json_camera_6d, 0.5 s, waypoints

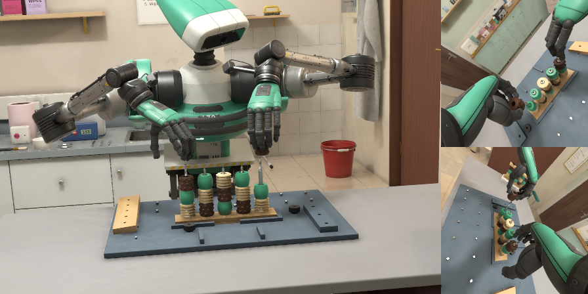R -114 16 1503, 10 97 20, 90 0 -43, 73, tips 15 3 124, 21 90 126, 4 91 126, -12 90 122, -28 92 108. L 92 -13 1489, 6 97 22, 25 -23 94, 27, tips 15 -27 124, 21 -68 125, 4 -70 125, -13 -64 122, -28 -66 109. Base. Camera 490, -5 -98 -20
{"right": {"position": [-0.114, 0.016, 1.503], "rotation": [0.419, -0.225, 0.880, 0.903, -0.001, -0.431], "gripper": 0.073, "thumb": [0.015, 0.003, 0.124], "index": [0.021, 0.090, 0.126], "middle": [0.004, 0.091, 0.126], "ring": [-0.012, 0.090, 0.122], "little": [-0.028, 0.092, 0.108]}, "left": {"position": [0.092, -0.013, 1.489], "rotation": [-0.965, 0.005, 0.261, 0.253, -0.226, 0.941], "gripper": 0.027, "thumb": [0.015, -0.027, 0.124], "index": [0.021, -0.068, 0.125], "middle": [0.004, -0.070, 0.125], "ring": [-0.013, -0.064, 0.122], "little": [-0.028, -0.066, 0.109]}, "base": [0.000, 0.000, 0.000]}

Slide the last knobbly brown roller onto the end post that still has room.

{"right": {"position": [-0.199, 0.084, 1.530], "rotation": [0.059, -0.229, 0.972, 0.991, -0.103, -0.085], "gripper": 0.072, "thumb": [0.015, 0.003, 0.124], "index": [0.021, 0.090, 0.126], "middle": [0.004, 0.091, 0.126], "ring": [-0.012, 0.090, 0.122], "little": [-0.028, 0.093, 0.108]}, "left": {"position": [0.088, -0.010, 1.476], "rotation": [-0.966, 0.007, 0.260, 0.252, -0.219, 0.943], "gripper": 0.012, "thumb": [0.015, -0.031, 0.124], "index": [0.021, -0.065, 0.125], "middle": [0.004, -0.066, 0.124], "ring": [-0.013, -0.063, 0.122], "little": [-0.028, -0.066, 0.109]}, "base": [0.000, 0.000, 0.000]}
